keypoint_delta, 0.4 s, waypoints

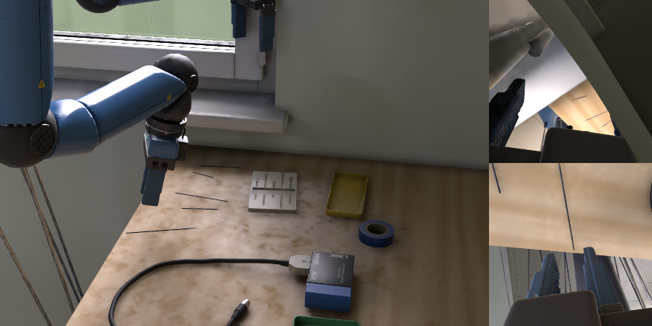R -166 648 1126, -24 97 -5, 17 -1 -99, 29. L 18 470 1461, 0 100 0, 52 0 -86, 94. Camera 1507, 0 46 89, 100 0 0

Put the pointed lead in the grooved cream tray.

R502523501493497502491499502 L500500500
